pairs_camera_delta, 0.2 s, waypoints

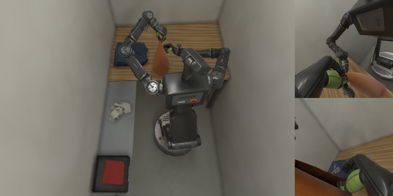R 127 -420 1560, -91 20 36, -1 -89 45, 30, tips 15 24 124, 21 70 125, 4 70 126, -12 70 122, -27 72 110. L 109 -448 1392, 7 45 89, -94 -27 20, 0, tips 17 -41 125, 23 -51 126, 7 -49 126, -12 -47 121, -28 -49 110. Base. Camera 1489, -7 -45 -89

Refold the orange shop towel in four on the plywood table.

R: position x=+3 y=+2 z=+10 rotation rx=-0.2 ry=-0.7 rz=+0.9 grip=-1 thumb thumb_x=+0 thumb_y=+0 thumb_z=+0 index index_x=-1 index_y=+0 index_z=+0 middle middle_x=+0 middle_y=+0 middle_z=+0 ring ring_x=+0 ring_y=+0 ring_z=+0 little little_x=+0 little_y=+0 little_z=+0 | L: position x=+0 y=+0 z=+0 thumb thumb_x=+3 thumb_y=-37 thumb_z=-20 index index_x=-4 index_y=+21 index_z=-10 middle middle_x=-3 middle_y=+11 middle_z=-6 ring ring_x=+0 ring_y=+0 ring_z=+0 little little_x=+0 little_y=+0 little_z=+0 | base forward=+0 left=+0 turn_left=+0.0
